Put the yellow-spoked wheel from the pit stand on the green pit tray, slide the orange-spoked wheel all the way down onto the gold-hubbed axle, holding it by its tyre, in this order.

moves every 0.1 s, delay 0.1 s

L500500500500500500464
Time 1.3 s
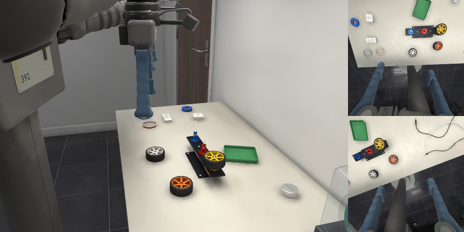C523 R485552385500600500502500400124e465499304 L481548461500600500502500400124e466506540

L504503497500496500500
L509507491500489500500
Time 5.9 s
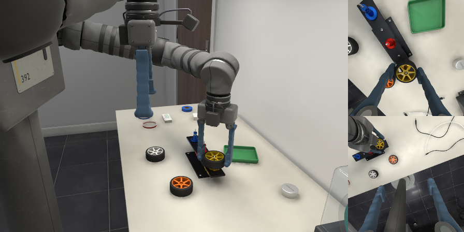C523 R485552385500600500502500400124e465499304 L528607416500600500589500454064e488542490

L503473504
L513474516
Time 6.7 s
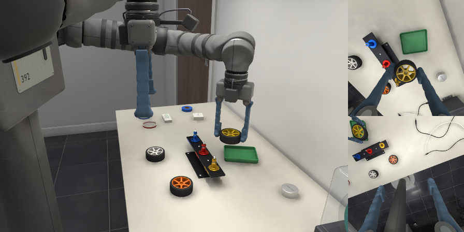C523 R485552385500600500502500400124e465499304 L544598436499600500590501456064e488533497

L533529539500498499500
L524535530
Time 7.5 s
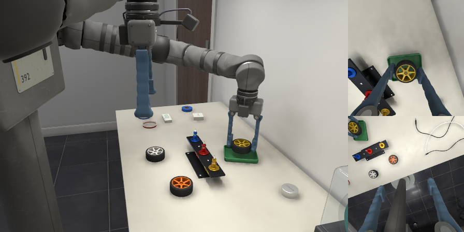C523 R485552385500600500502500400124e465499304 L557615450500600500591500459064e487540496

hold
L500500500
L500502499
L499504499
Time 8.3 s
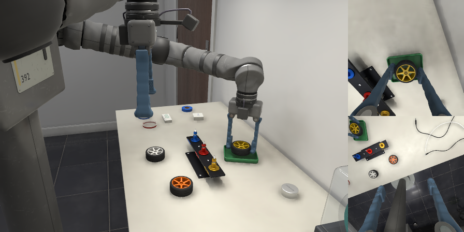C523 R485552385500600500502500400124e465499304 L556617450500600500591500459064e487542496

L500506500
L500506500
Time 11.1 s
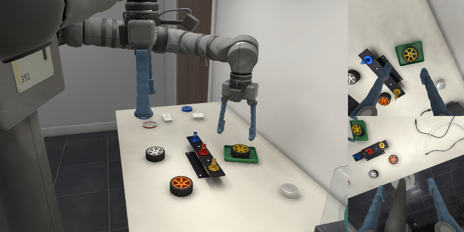C523 R485552385500600500502500400124e465499304 L547599442501600500586499449088e488532501

L451494458500508501500
L451499457500508501500
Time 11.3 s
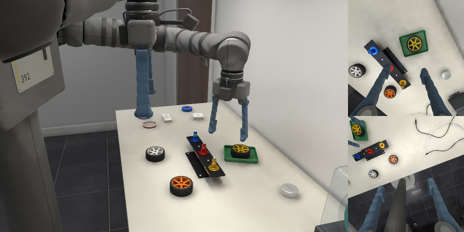C523 R485552385500600500502500400124e465499304 L539597435501600500583500445088e488531502

L451500457500507501500
L451500457500507501500
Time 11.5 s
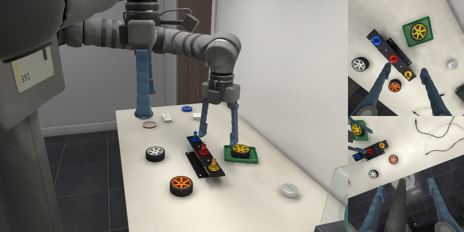C523 R485552385500600500502500400124e465499304 L530597427501600500580500440088e488533500

L451502458500508501500
L452509459500508501500
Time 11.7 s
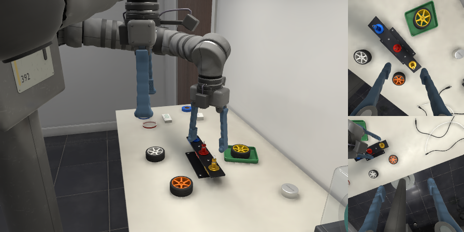C523 R485552385500600500502500400124e465499304 L521597419501600500578500437088e488533497

L455517462500508501500e500518476
L465527470499508501500
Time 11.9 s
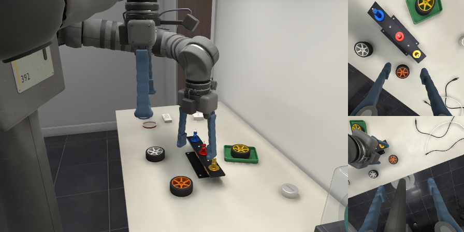C523 R485552385500600500502500400124e465499304 L513598412500600501574500433088e489534493

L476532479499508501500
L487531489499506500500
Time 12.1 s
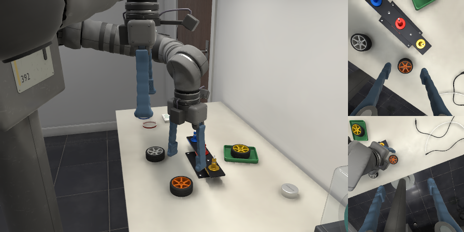C523 R485552385500600500502500400124e465499304 L506603407500600500571500430088e489538489

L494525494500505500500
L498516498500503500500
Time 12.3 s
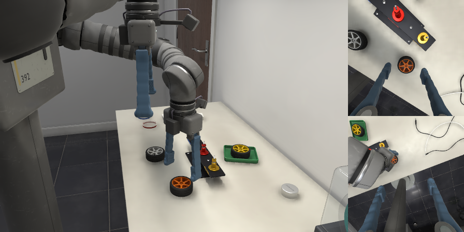C523 R485552385500600500502500400124e465499304 L504609405500600500568500427088e488542487

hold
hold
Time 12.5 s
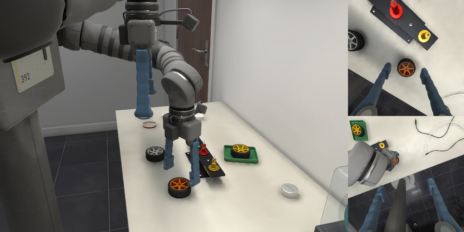C523 R485552385500600500502500400124e465499304 L504612405500600500567500426088e488544486

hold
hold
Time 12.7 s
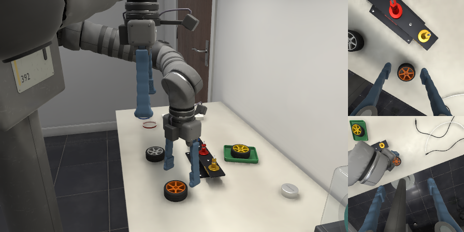C523 R485552385500600500502500400124e465499304 L504612405500600500567500426088e488544486

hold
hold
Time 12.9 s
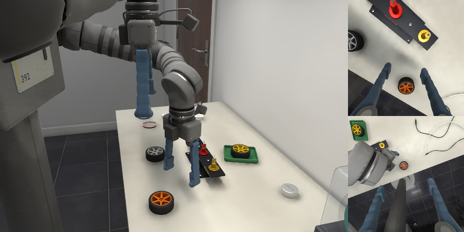C523 R485552385500600500502500400124e465499304 L504612405500600500567500426088e488544487

R499500490 L495500494
R499500479 L490500487
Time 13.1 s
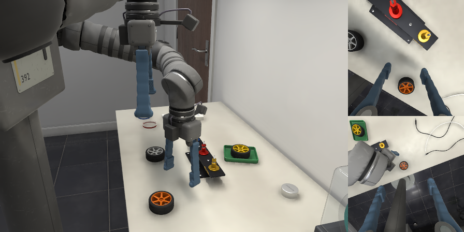C523 R485552385500600500502500400124e465499304 L504612405500600500567500426088e488544487

R498500465 L482500478500499500500
R498500456 L478500473
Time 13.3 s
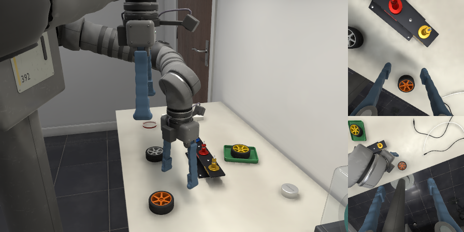C523 R484552380500600500502500400124e463499302 L502612402500600500567500426088e488544485

R498500454 L478501472500499500500
R498500467 L484501479e498506481
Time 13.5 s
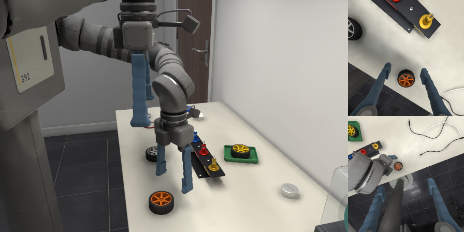C523 R484552372500600501502501400124e458500296 L498612397500600500567500426088e488545481

R499500484
hold
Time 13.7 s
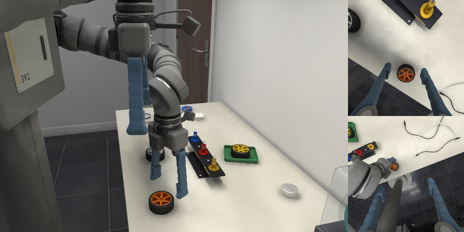C523 R484552366500600501502501400124e453500290 L495612393500600500568500426088e488545477

hold
hold
hold
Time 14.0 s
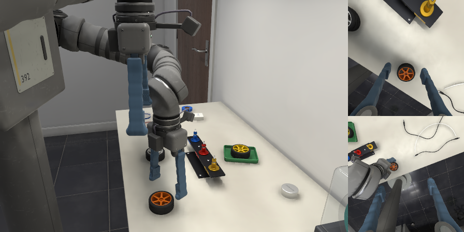C523 R484552366500600500502500400124e452500290 L495612393500600500568500426088e488546476

R499500484 L497500497
R498500469 L494502493500499500500
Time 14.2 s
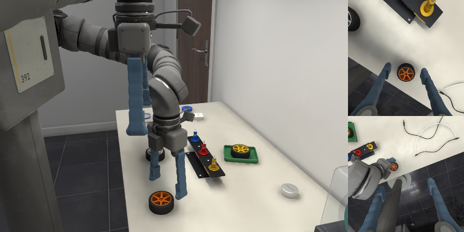C523 R484552366500600500502500400124e452500290 L495612393500600500568500426088e488546476

R497500457 L490507488
R497500457 L489512486e498504486
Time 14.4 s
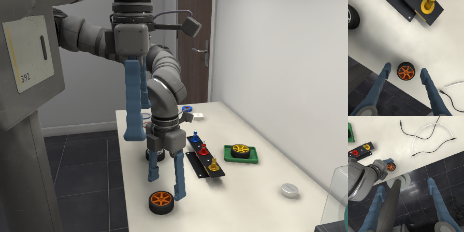C523 R483552359500600500502500400124e448501287 L494612391500600500568500427088e487546475

R498500464 L492518489e498503489
R498500472 L496522494500499500490e498505494
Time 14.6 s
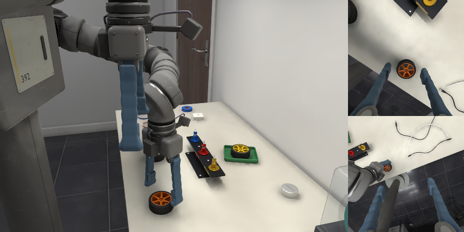C523 R483552352500600501502501400124e442501282 L492615389500600500568500427088e487547473

R499500484 L499520498
L499515500
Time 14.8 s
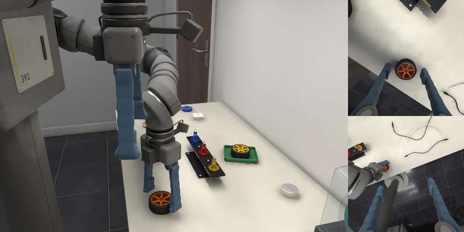C523 R483552347500600501502501400124e437502279 L491619388500600500569500427088e487548471

R500500498
L500503500
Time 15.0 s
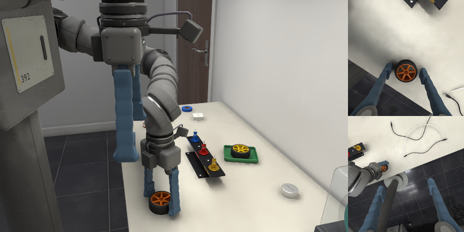C523 R483552346500600501502501400124e436502278 L491621388500600500569500427078e486549471

hold
L500500500500500500460
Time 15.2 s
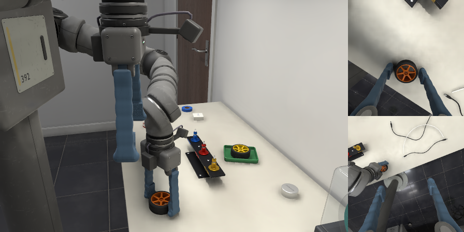C523 R483552346500600500502500400124e436502278 L491622388500600500569500428078e486550471

L500500500500500500460
L500500500500500500460
